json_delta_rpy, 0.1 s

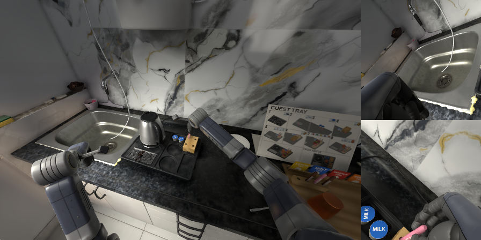R 688 -40 956, 8 6 -99, 99 -7 7, 1, tips 16 39 124, 24 58 125, 6 52 125, -10 43 57, -22 42 51. L 443 395 1006, 21 13 -97, -83 -50 -25, 0, tips 21 -44 80, 17 -48 125, 6 -44 74, -10 -40 66, -22 -39 60. Base. Camera 121 4 1472, 80 2 -61, 3 -100 0

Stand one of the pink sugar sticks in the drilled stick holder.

{"right": {"position": {"x": 0.3, "y": 0.0, "z": -2.1}, "grip": 0.00}}
